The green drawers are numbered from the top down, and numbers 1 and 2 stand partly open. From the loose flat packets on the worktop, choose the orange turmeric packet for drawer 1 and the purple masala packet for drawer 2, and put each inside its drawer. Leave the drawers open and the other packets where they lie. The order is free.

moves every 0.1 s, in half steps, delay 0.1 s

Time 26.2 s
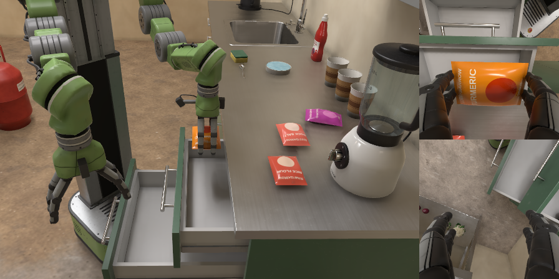C535 R438630377500600500588500547126t518426647i518574647m482574647r482426647e405577447 L500645461500600500497500600121t518569647i518432647m482432647r482569647e467598530

hold
hold
hold
R499502504 L499500504
R499510504 L499510504
R499524504e503520496 L499524504e502504500
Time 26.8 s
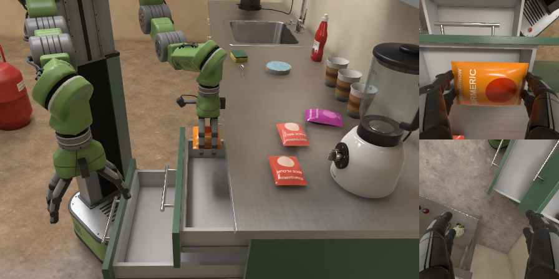C535 R438630377500600500588500547126t518426647i518574647m482574647r482426647e405577447 L501645461500600500497500600121t518569647i518432647m482432647r482569647e468598530

R499522504e503520496 L499522504e502504500
R499512506e503512496 L499512504e502504498
R499502504e503502496 L500502502e503502496
R499502506e503502496 L499502504e503502496
R499502506e503502496 L499502504e503502496
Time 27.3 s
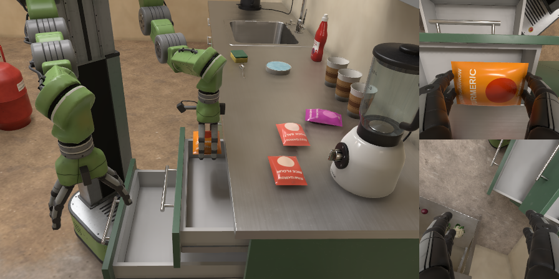C535 R438635377500600500588500547126t518426647i518574647m482574647r482426647e405581447 L501650461500600500497500600121t518569647i518432647m482432647r482569647e468600530

R499502504e503502496 L499502504e503502496
R499502504e503502496 L499502504e503502496
Re503500496 Le503502496
R499500504e503500496 L499500504e503502496
R499502504e503502496 L499500504e503502496
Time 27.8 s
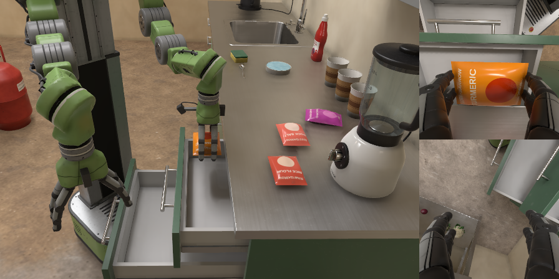C535 R438636377500600500588500547126t518426647i518574647m482574647r482426647e405582447 L501651461500600500497500600121t518569647i518432647m482432647r482569647e467601530

R499502506e503504496 L499502504e503502496
R499502506e503504496 L499502504e503502496
R499502504e503502496 L500502502e503502495
R499504504e503502496 L500502502t500496501m500508502e503504495
R497506504e503504496 L499506504e503506496
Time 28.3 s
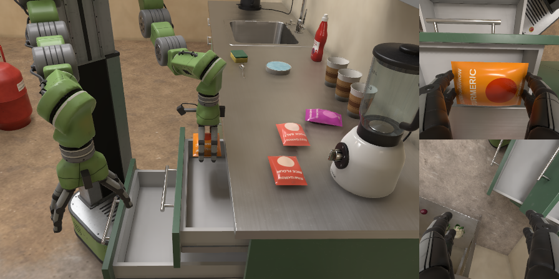C535 R438637377500600500588500547126t518426647i518574647m482574647r482426647e405583447 L501652461500600500497500600121t518569647i518432647m482432647r482569647e468602530

R497506504e503504496 L499506504e503504496
Re503502496 Le503502496
R499500504e503502496 L500500502e503502496
R499502506e503504496 L499500504e503504496
R499504506e503504496 L499502504e503504496
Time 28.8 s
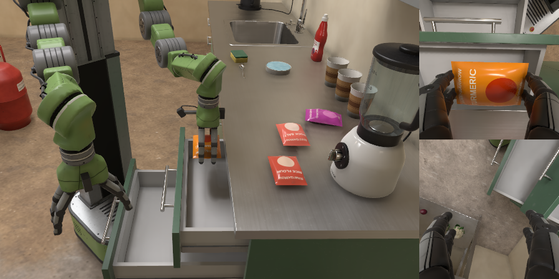C535 R438638377500600500588500547126t518426647i518574647m482574647r482426647e405585447 L501654461500600500497500600121t518570647i518433647m482432647r482569647e468604530

R499502504e503502496 L499504504e503502496
R499502504e503502496 L499504504e503502496
R499504504e503502496 L499504504e503502496
Re503502496 Le503502496
R499502504e503502496 L499500504e503502496
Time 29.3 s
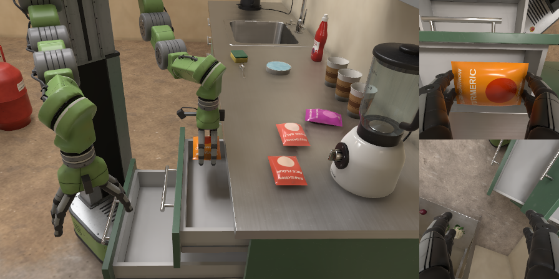C535 R438640377500600500588500547126t518426647i518574647m482574647r482426647e405586447 L501655461500600500497500600121t518570647i518433647m482432647r482569647e468605530

R499502504e503502496 L500502502e503502496
Re503502496 Le503502496
R499500506e503502496 L499502504e503502496
R499502504e503502496 L499500504e503502496
R499504504e503502496 L499502504e503502496
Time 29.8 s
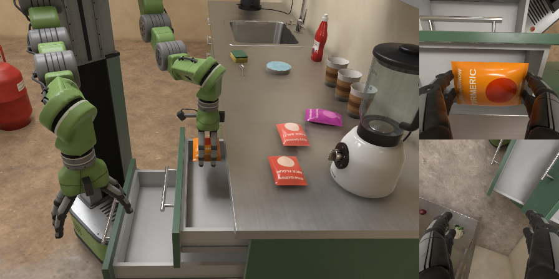C535 R438641377500600500588500547126t518426647i518574647m482574647r482426647e405588447 L501656461500600500497500600121t518570647i518433647m482432647r482569647e468607530

Re503502496 Le503502496
R499500506 L499502504
hold
R499498504
Re503496495 Le503498495
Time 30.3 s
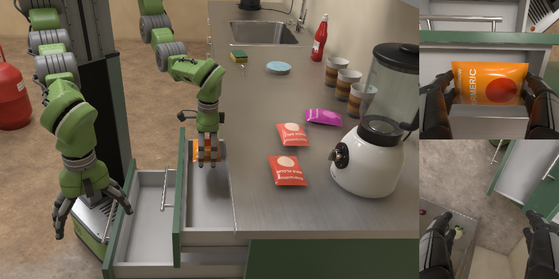C535 R438642377500600500588500547126t518426647i518574647m482574647r482426647e405589447 L501657461500600500497500600121t518570647i518433647m482432647r482569647e467608530

R499500504e503500496 L500500502e503500496
Re503506496 Le503508495
R499510504e503510496 L499510504e503510496
Re503506496 Le503506496
R499506504e503502496 L499504504e503500496
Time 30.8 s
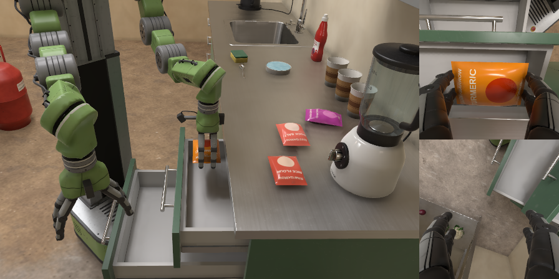C535 R438643377500600500588500547126t518426647i518574647m482574647r482426647e405590447 L501658461500600500497500600121t518570647i518433647m482432647r482569647e468609530

Re503500496 Le503500496
R499502506e503502496 L499502504e503502496
Re503502496 Le503502496
R499502504e503502496 L499502504e503502496
R499504504e503502496 L500502502e503502496
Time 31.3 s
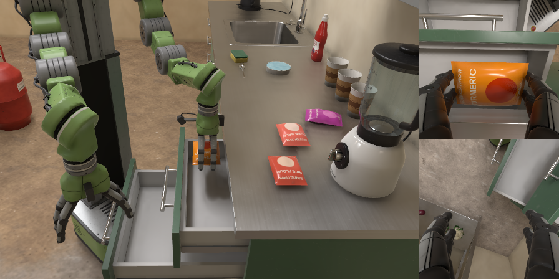C535 R438645377500600500588500547126t518426647i518574647m482574647r482426647e405591447 L501660461500600500497500600121t518570647i518433647m482432647r482569647e468610530

Re503502496 Le503502496
R499502506 L499502504
hold
L499498504
Re503496495 Le503498495
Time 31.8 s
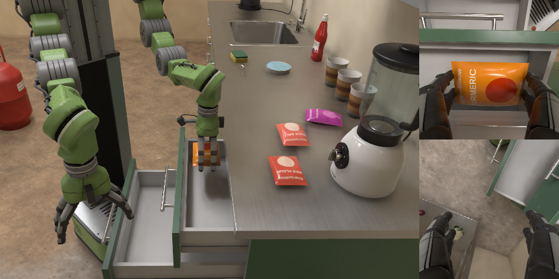C535 R438646377500600500588500547126t518426647i518574647m482574647r482426647e405592447 L501661461500600500497500600121t518570647i518433647m482432647r482569647e467611530

R499500504e503498495 L500500502e503500496
Re503500495 Le503500496
Re503500496 Le503500496
R499500504 L499500504
hold
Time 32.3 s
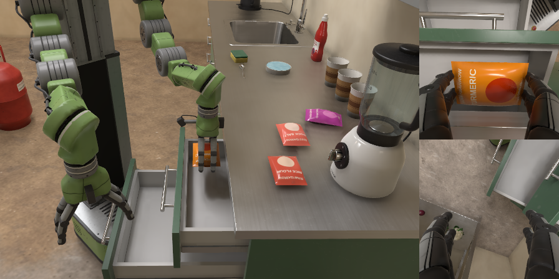C535 R438646377500600500588500547126t518426647i518574647m482574647r482426647e405593447 L501662461500600500497500600121t518570647i518433647m482432647r482569647e468612530

L499498504
hold
hold
Re503498496 Le503498496
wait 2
Re503498496 Le503498496
R499500504e503500496 L499500504e503500496
Re501504496 Le503506496
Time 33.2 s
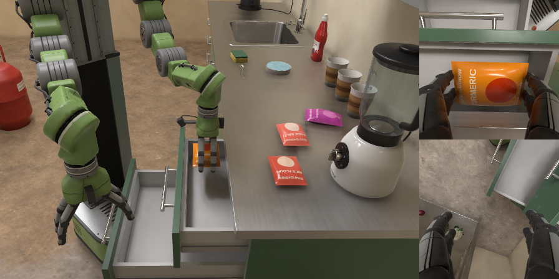C535 R438647377500600500588500547126t518426647i518574647m482574647r482426647e405593447 L501662461500600500497500600121t518570647i518433647m482432647r482569647e468612530

R499504504 L499506504
hold
hold
hold
hold
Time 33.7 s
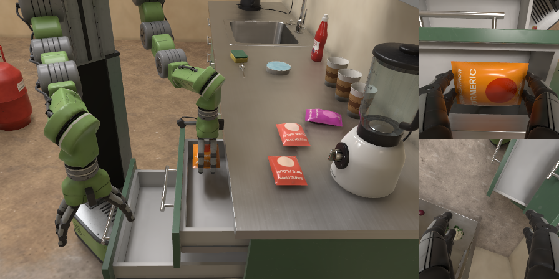C535 R438648377500600500588500547126t518426647i518574647m482574647r482426647e405594447 L501663461500600500497500600121t518570647i518433647m482432647r482569647e467614530

Lt500497501i500506501m500505501r500492502
Lt500499500i500501500m500501500r500498500
Lt500501500i500499500m500499500r500501500
Lt500502500i500499500m500499500r500502500
L499496504t500502500i500498500m500498500r500502500
Lt500504499i500496500m500496500r500503500
Lt500508496i500490497m500491497r500508497
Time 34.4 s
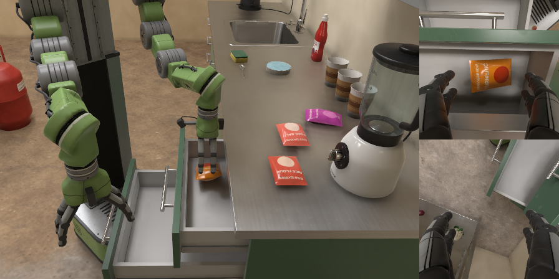C535 R438648377500600500588500547126t518426647i518574647m482574647r482426647e405594447 L501663461500600500497500600125t518572647i518430646m482430646r482571646e467613530

Lt500511494i500487495m500488495r500512495
L499490504i500490495m500490495r500510495
L499470506
L499442512
L500416520
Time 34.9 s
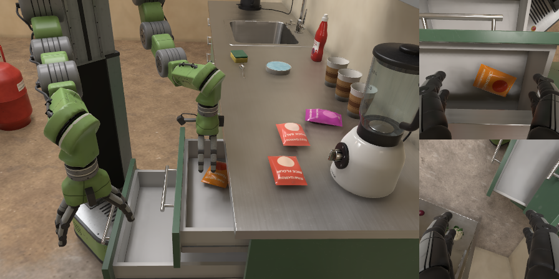C535 R438648377500600500588500547126t518426647i518574647m482574647r482426647e405594447 L501659461500600500497500600126t518584641i518417641m482417641r482584641e467613530

L510402529500502498500
L533410538499504496500
L558430545499504494500
L582454546499506494500
L597472545500508492500
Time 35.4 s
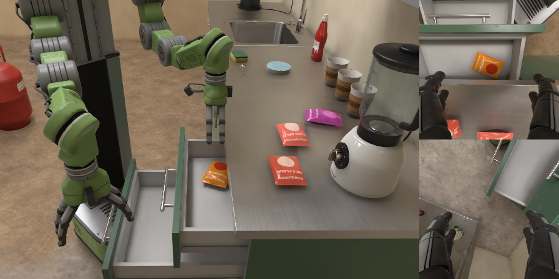C535 R438648377500600500588500547126t518426647i518574647m482574647r482426647e405594447 L509638469504600498500502600126t518584641i518416641m482416641r482584641e470603533

L603480544498510489500
L603482544499508487500
L601484546499508487500
L601488546499508487500
L603490546499508487500
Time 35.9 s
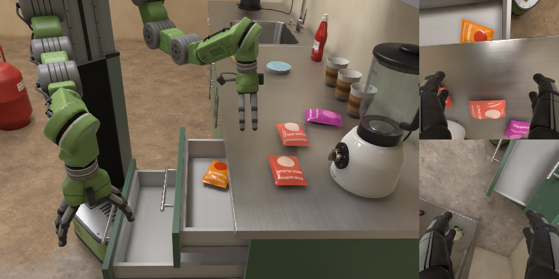C535 R438648377500600500588500547126t518426647i518574647m482574647r482426647e405594447 L535634480512599497508502600126t518584641i518416641m482416641r482584641e481603536

L603492544499508487500
L605494545499510487500
L603496544497510487500
L603498544497508487500
L601500544499508487500
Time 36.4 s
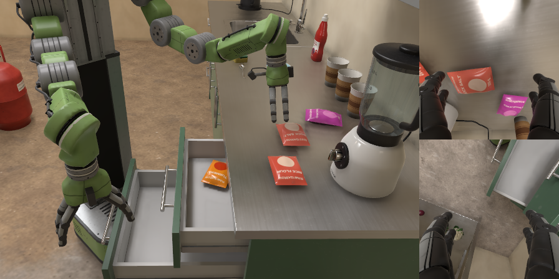C535 R438648377500600500588500547126t518426647i518574647m482574647r482426647e405594447 L560633490520598494516503599126t518584641i518416641m482416641r482584641e493602540

L601502544499508487500
L599502543499508485500
L598502541499508485500
L590504539499508487500
L573502532498506489500
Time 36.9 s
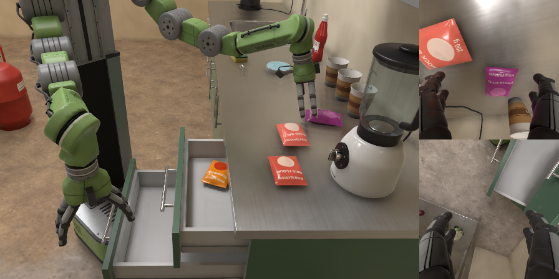C535 R438648377500600500588500547126t518426647i518574647m482574647r482426647e405594447 L586634500529595492523501597126t518584641i518416641m482416641r482584641e505597545

L552502523500504492500
L530500512
L511500506
L500498502498500498500
hold
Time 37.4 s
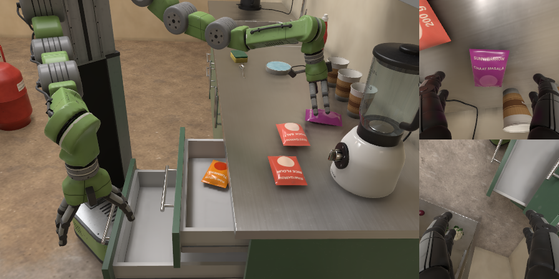C535 R439648377500600500588500547126t518426647i518574647m482574647r482426647e405594447 L599634505534594491526500596126t518584641i518416641m482416641r482584641e511591547

hold
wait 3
L496498501
L494498501
hold
hold
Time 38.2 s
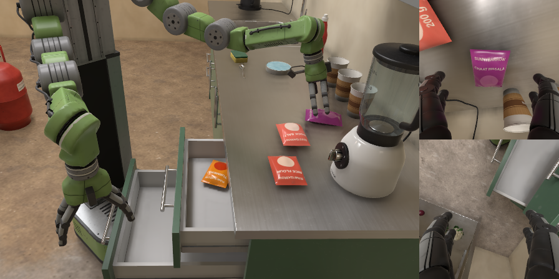C535 R438648377500600500588500547126t518426647i518574647m482574647r482426647e405594447 L599634505534593490526500596126t518584641i518416641m482416641r482584641e511592548

hold
L502512500500500498500t500494504i500505503m500505503r500495503
L506528499499502494500t500489506i500511506m500511506r500489506
L511546498497502493500t500487505i500512505m500512505r500487505
Re503500496 L515554497497502493500t500490502i500512503m500512503r500488503e498500500
L515548497499500494500i500510501m500510501r500490501
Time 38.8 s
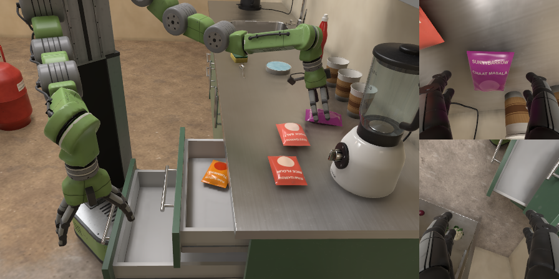C535 R438648377500600500588500547126t518426647i518574647m482574647r482426647e405594447 L601641504537592489527500596126t518572646i518427646m482427646r482573646e510594548

L511536498i500512500m500512500r500488500
L506524499t500499500i500505500m500505500r500495500
L502510500t500495500i500505500m500505500r500495500
Lt500491500
Lt500498501i500508501m500507501r500493501
